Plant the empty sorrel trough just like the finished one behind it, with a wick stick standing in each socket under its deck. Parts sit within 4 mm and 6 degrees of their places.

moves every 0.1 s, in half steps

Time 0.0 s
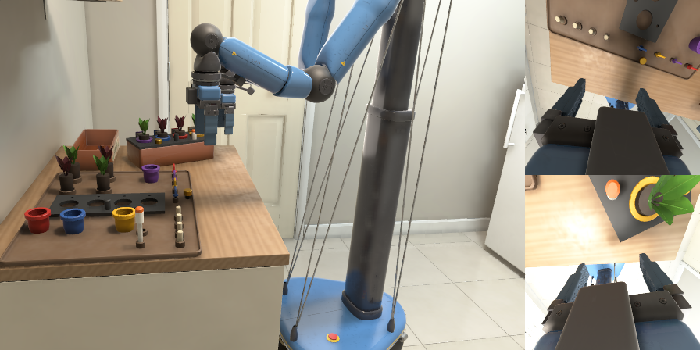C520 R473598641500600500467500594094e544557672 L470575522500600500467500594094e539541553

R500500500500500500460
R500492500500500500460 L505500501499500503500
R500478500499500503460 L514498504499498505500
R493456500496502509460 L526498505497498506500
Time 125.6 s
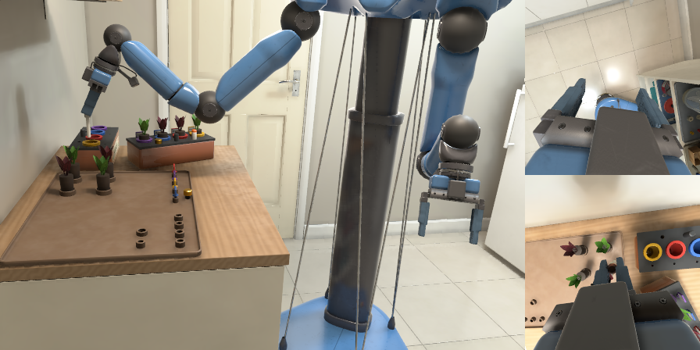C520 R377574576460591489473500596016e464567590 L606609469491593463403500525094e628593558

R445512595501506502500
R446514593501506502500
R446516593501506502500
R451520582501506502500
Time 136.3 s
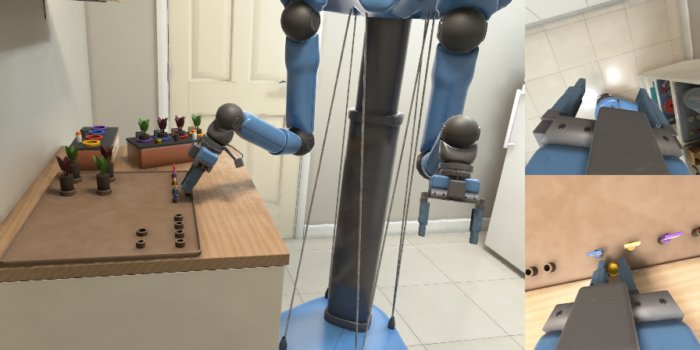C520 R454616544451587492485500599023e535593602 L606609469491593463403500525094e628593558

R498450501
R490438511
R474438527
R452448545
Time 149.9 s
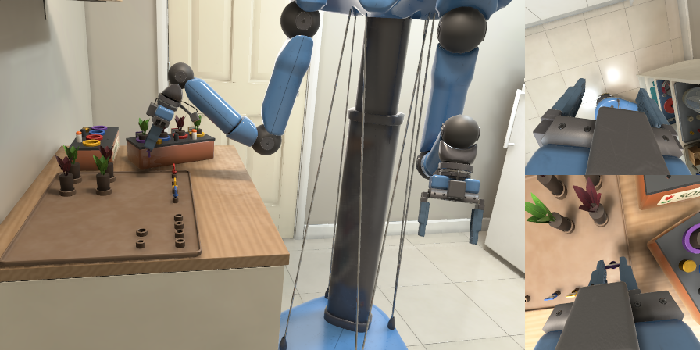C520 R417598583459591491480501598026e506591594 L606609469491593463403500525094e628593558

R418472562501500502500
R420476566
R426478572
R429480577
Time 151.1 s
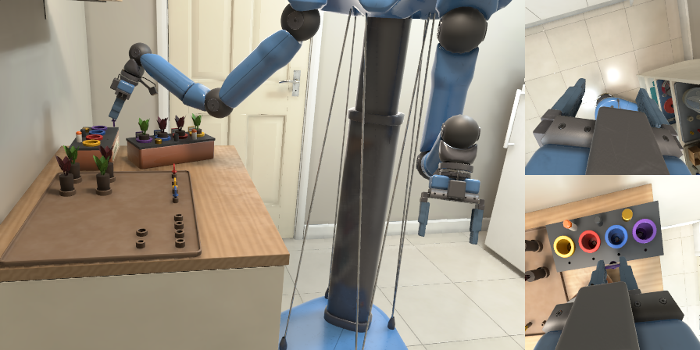C520 R375590638459591491480501598026e469568618 L606609469491593464403500525094e628593558

R468510587
R474518569
R482524543
R492522521
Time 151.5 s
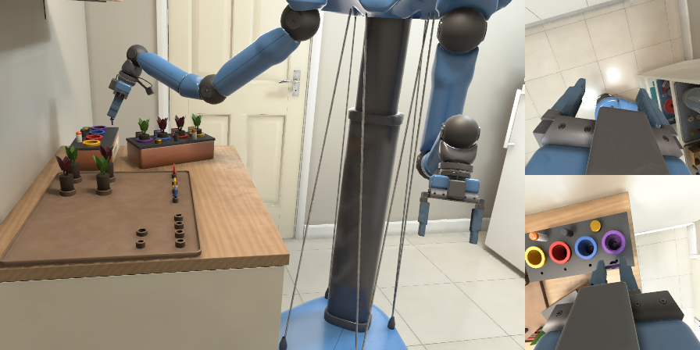C520 R370593653459591491480501598026e464559626 L606609469491593463403500525094e628593558

R497516506
hold
R500502500
R500500500
hold
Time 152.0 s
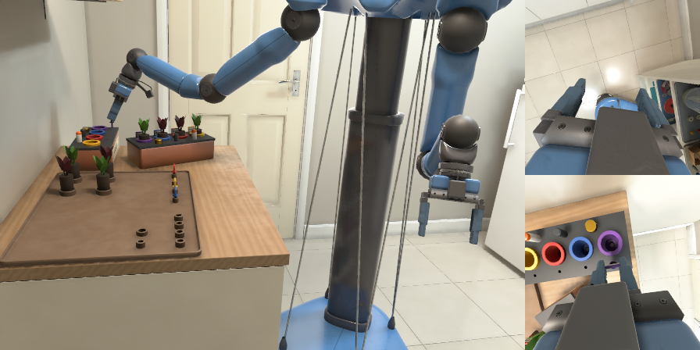C520 R369596654459591491480500598026e464559626 L606609469491593463403500525094e628593558

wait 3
R500500500
R501504497
R501504497
R499504498
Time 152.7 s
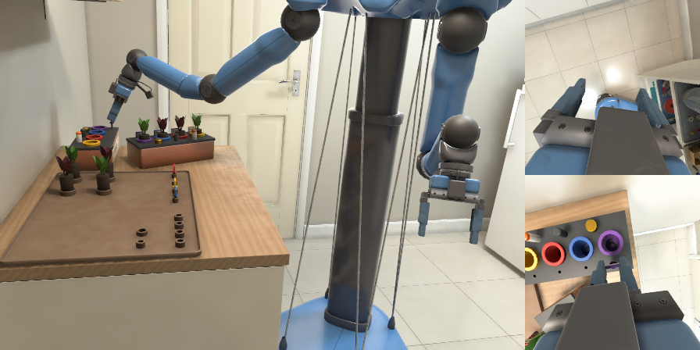C520 R369596654459591491480500598026e464559626 L606609469491593463403500525094e628593558

R500504500
R500506500
R500508500
R500510500
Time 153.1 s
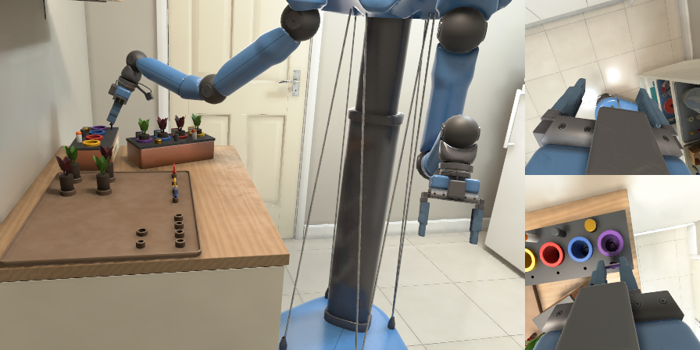C520 R369598654459591491480500598026e464559626 L606609469491593463403500525094e628593558

R502510499
R502510499
R500510500
R500512500
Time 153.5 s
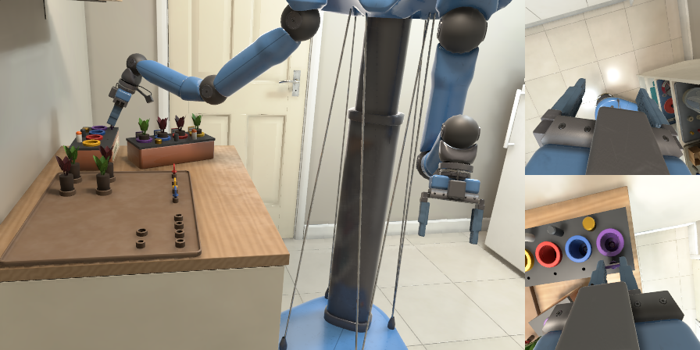C520 R369600654459591491480500598026e464560625 L606609469491593463403500525094e628593558

R501512502
R501510502
R500506500
hold
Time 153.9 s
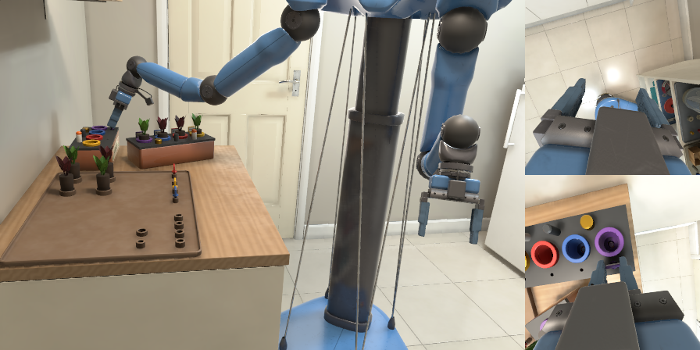C520 R369602654459591491480501598026e465560625 L606609469491593463403500525094e628593558

hold
hold
R500500500500500500514
hold
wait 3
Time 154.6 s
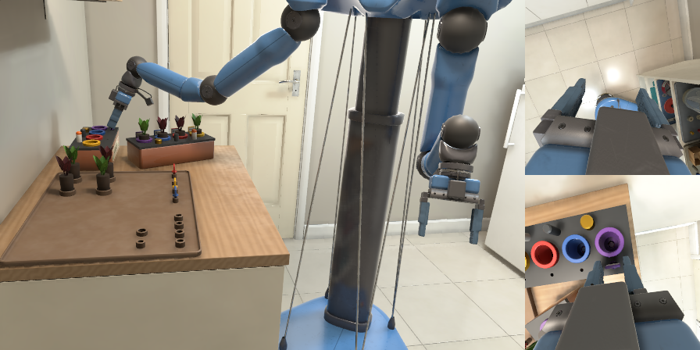C520 R369602654459591491480500598040e465560625 L606609469491593463403500525094e628593558

hold
R500496500
R501488502
R501480502
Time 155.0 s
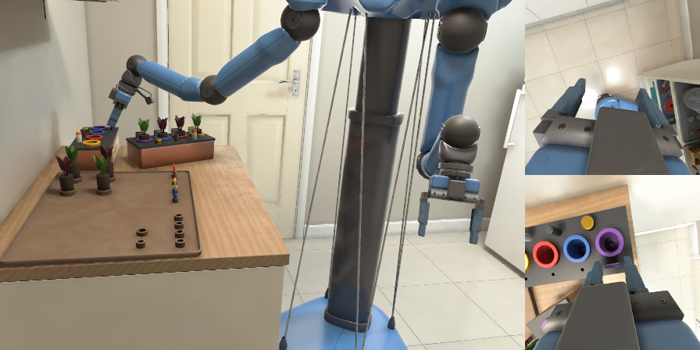C520 R369601654459591491480500598040e465560625 L606609469491593463403500525094e628593558

R502472499
R501466490
R502462476
R506466452
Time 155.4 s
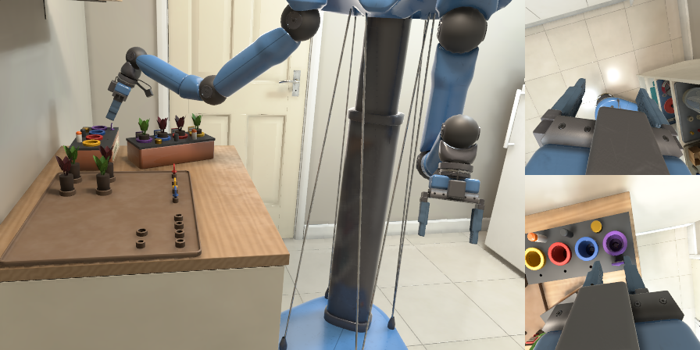C520 R369593650458591491480500598040e464560625 L606609469491593463403500525094e628593558

R509476425502502499500
R510486408
R512492402
R519496403
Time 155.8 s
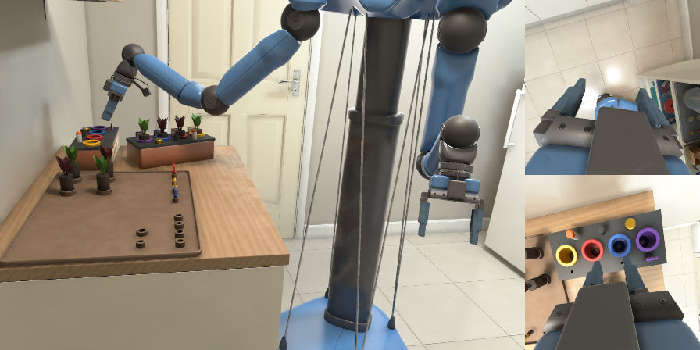C520 R372590630459591493481499598040e467567615 L606609469491593464403500525094e628593558

R528498407
R540496411501500497500
R554496419
R566496426
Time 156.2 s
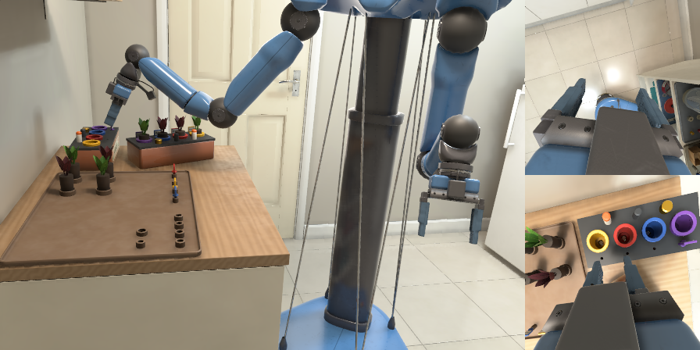C520 R381590613459591493481499598040e473574605 L606609469491593463403500525094e628593558

R576498436500502500500
R580498443
R582502449
R572508457501500497500
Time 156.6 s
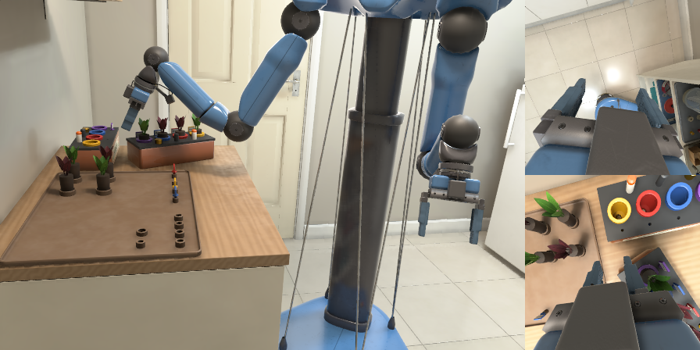C520 R400590599459591494483498598040e486583599 L606609469491593463403500525094e628593558

R557516466
R540520477
R521520488
R507516496
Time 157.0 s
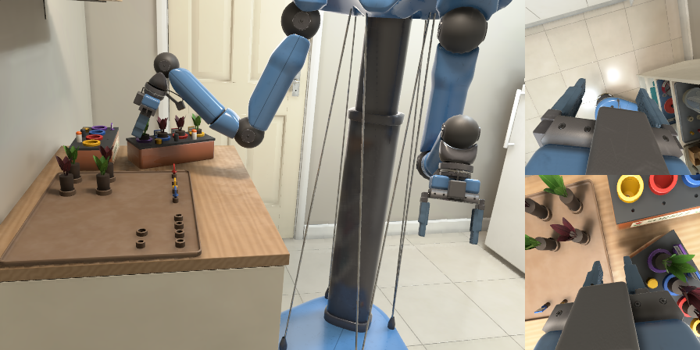C520 R407594595460591495483498598040e495587596 L606609469491593463403500525094e628593558

hold
hold
hold
R500496500 L500496500
R500486500e500488500 L500486500e499488498
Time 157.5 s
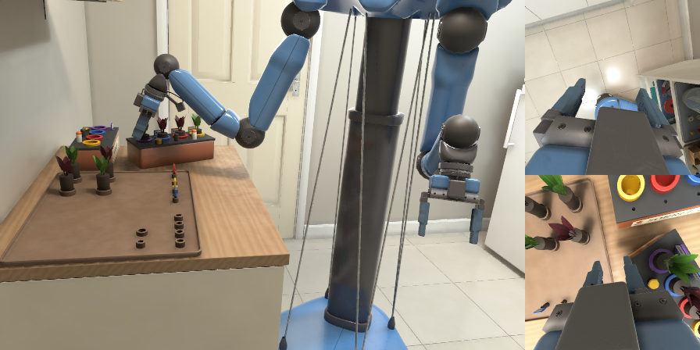C520 R407594595460591494483498598040e495587596 L606608469491593464403500525094e628593558

R500470500e500470500 L500470500e500470500
R501456502e500458500 L500456500e499460498
R501448502e496456500 L500448500e499458494
R500450500e496456500 L502450499e499460494
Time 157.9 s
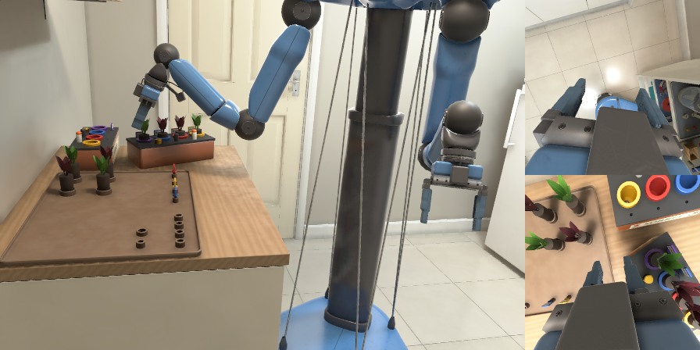C520 R407585595460591494483498598040e495579596 L606599469491593463403500525094e628586557

R500458500e500458500 L500458500e500460500
R500462500e502460499 L500462500e501460502
R500462500e500460500 L500460500e501460502
R500460500e500460500 L500460500e500460500
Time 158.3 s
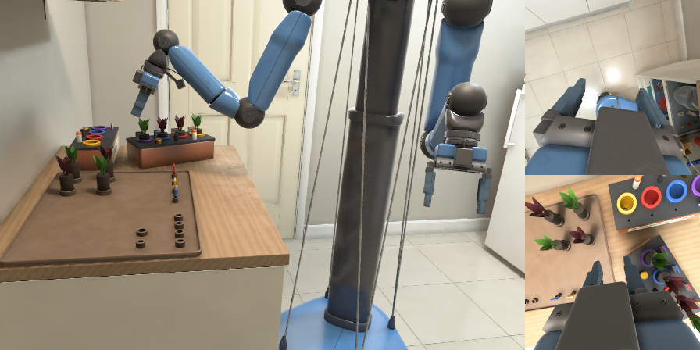C520 R407576595460592494483498598040e495570596 L606590469491593463403500525094e628577557

R500460500e502460499 L500460500e501460502
R500468500e506462499 L501468502e501458506
R500484500e509474499 L501484502e502470508
L500496500
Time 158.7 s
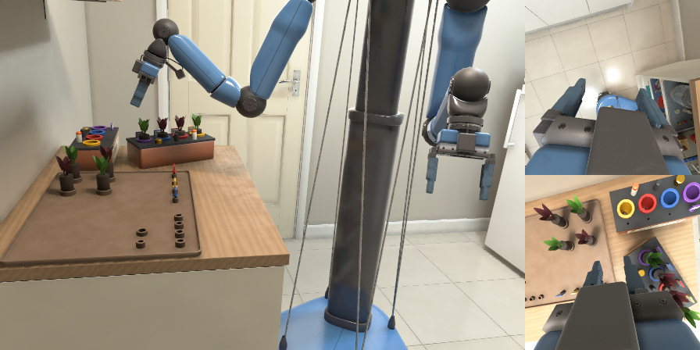C520 R407569595460591494483498598040e496562596 L606584469491593464403500525094e628568558

hold
hold
R500496500
hold
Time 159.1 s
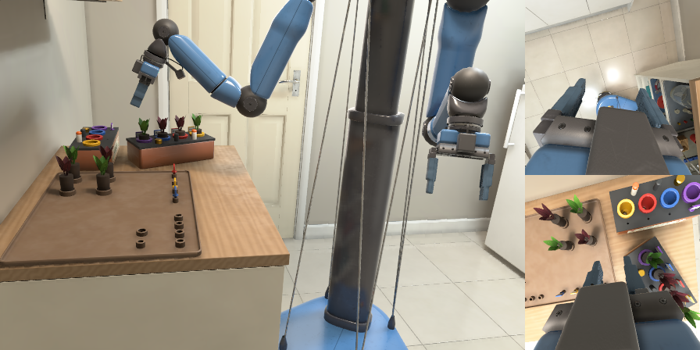C520 R407569595460592494483498598040e496563596 L606584469491593464403500525094e628568558

R504502495
R511506487
R523516468501500497500
R535528449501500495500
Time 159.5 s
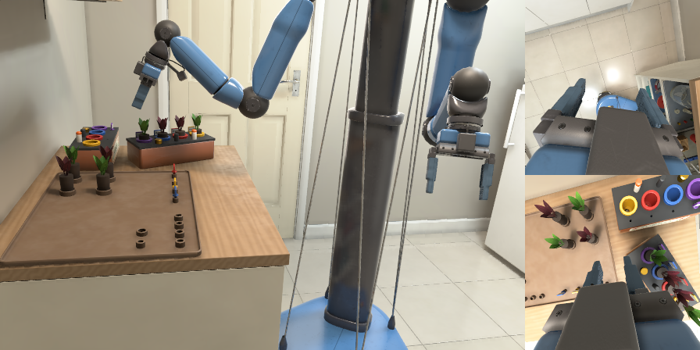C520 R410571591461592495483498598040e498564595 L606584469491593463403500525094e628568558

R545536434500500493500
R552542423500500493500
R556544418501500490500
R556544418501500490500
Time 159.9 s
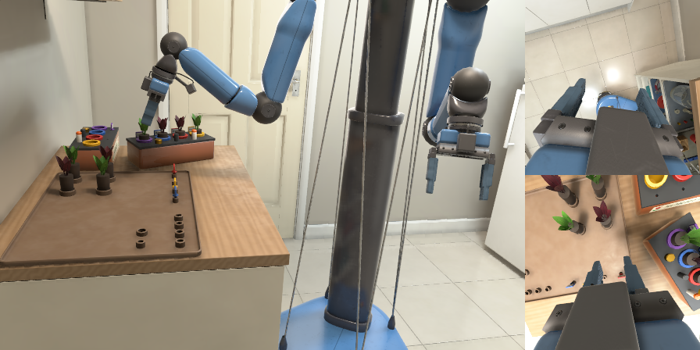C520 R421580575466594496483498598040e508566591 L606584469491593463403500525094e628568558

R555546421500500488500
R555546421500500488500
R556546418500498488500
R556544418498498489500
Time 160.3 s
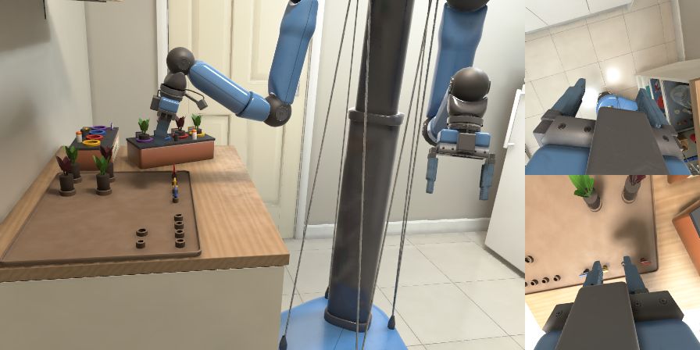C520 R434590558474597497482499598040e515567589 L606584469491593463403500525094e628568558

R555546421499500491500
R554548422499500491500
R545548431499500491500
R535546449500500493500
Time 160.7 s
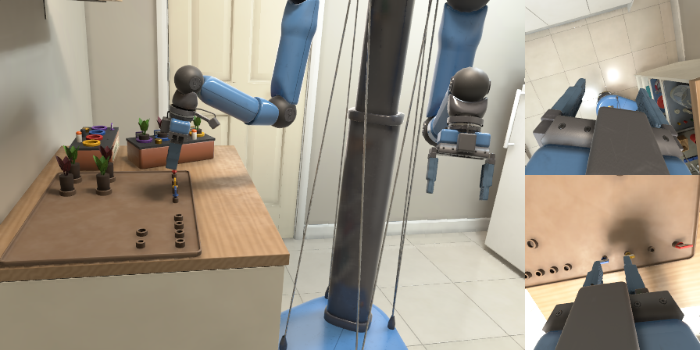C520 R445601541481598497483499598040e518568588 L606584469491593463403500525094e628568558

R521538469
R510528485
R504516495499500498500
hold
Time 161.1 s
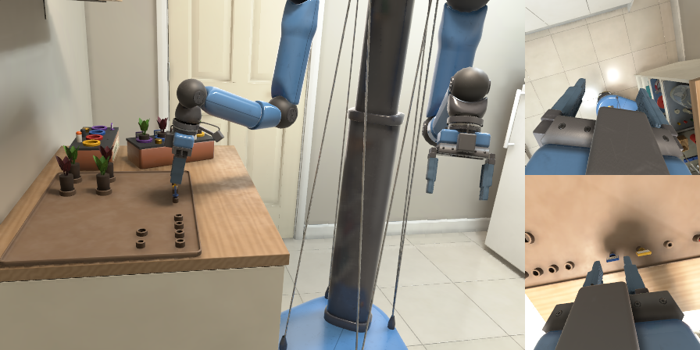C520 R448608537483598498483499598040e519568587 L606584469491593463403500525094e628568558

hold
hold
hold
R500510500500498500500
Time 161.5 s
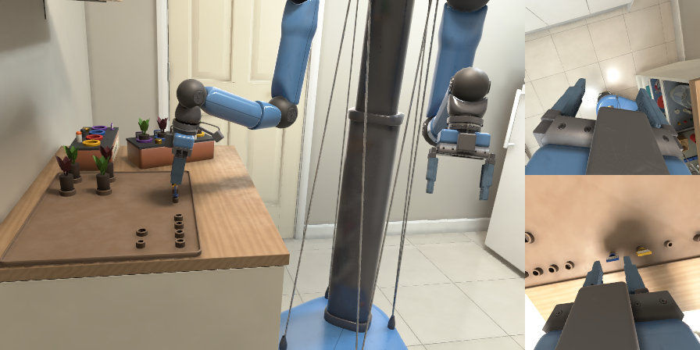C520 R448608537483598497483499598040e519568588 L606584469491593463403500525094e628568558

R499522498497496499500
R500532500
R498534501500498500500
R500528500
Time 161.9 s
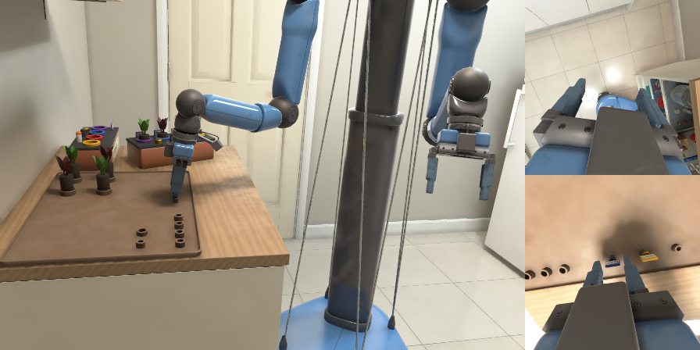C520 R448615536483599496480500598040e520568588 L606584469491593463403500525094e628568558

R500518500500498500500
R500508500
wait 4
R500500500500500500483
hold
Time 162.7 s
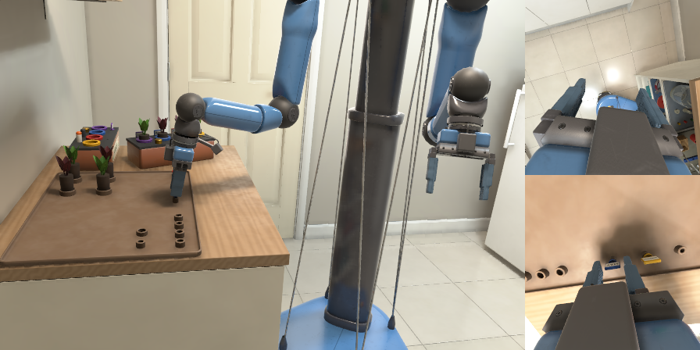C520 R448617536483599496480500598040e520568589 L606584469491593463403500525094e628568558

hold
R500498500
hold
hold
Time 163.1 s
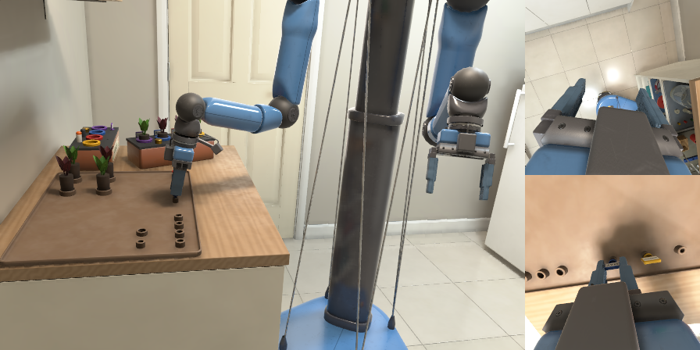C520 R448616536483599496480500598027e520568588 L606584469491593463403500525094e628568558

R500496500
R500490500500500500496
R500484500
R500476500
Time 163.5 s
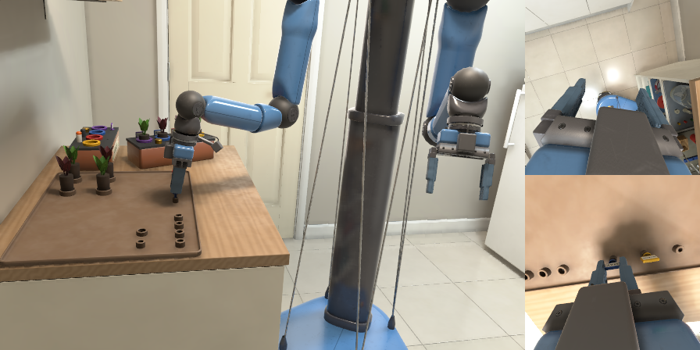C520 R448615536483599496480500598026e520568588 L606584469491593463403500525094e628568558

R493466509
R484454524
R468452544
R453456565
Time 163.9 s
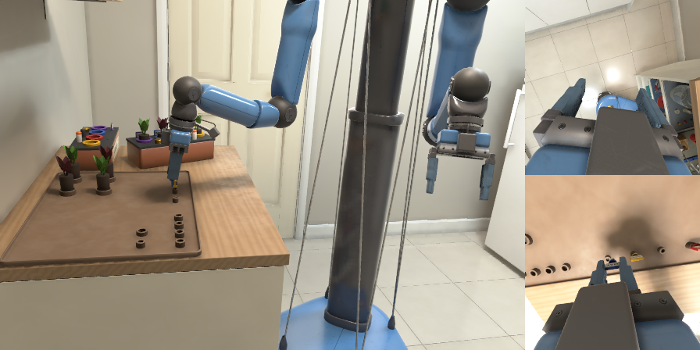C520 R444605541483598496480501598026e518568588 L606584469491593464403500525094e628568558

R443460580
R441464584
R441468584
R440470582
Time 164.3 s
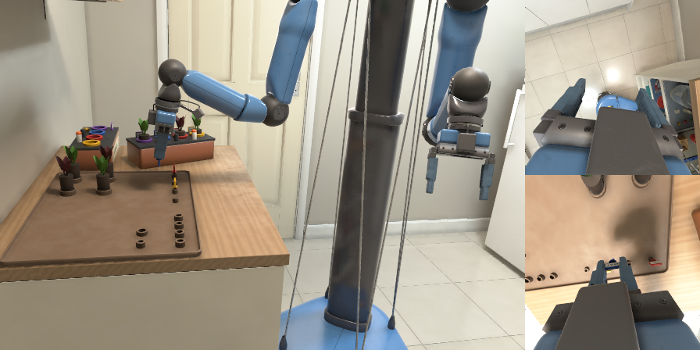C520 R431597559484599495480501598026e511567589 L606584469491593463403500525094e628568558

R438470583
R439472585501502502500
R439474585
R439476585
